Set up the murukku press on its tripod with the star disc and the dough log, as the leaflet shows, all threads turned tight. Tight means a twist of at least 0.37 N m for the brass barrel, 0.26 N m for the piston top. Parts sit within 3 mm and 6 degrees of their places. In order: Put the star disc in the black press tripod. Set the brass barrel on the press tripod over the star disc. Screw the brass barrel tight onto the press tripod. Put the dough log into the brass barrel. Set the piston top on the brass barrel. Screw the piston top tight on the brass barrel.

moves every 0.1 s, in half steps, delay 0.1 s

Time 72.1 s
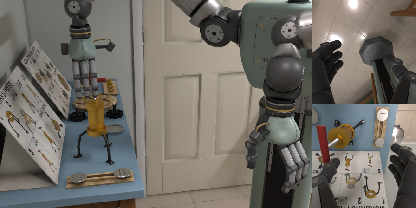C521 R446589513501600500526500403101t500441646i523560647m500560646r477560647e488499575 L567614430500600500436500577088t500554645i523448647m500448647r477448647e637518430

R514498542t500494499
R518498530t500494499
R521498520t500494499e508494514
R519498515t500494498e511490506
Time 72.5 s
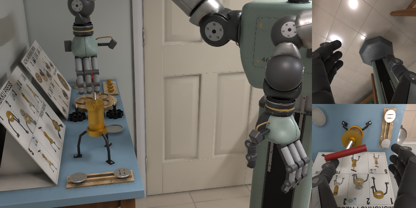C521 R447589522500600500526499403104t500438646i523560647m500560646r477560647e490499583 L567614431500600500436500577088t500554645i523448647m500448647r477448647e637518430

R520498513t500493498e506494506
R522498514t500492498
R521498511
R519498510t500491498
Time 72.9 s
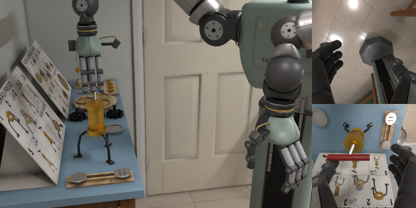C521 R450590523500600499527499404104t500438646i523560647m500560646r477560647e492498586 L566614430500600500436500577088t500554645i523448647m500448647r477448647e637518430

hold
Rt500490497
hold
R513498509t500490497
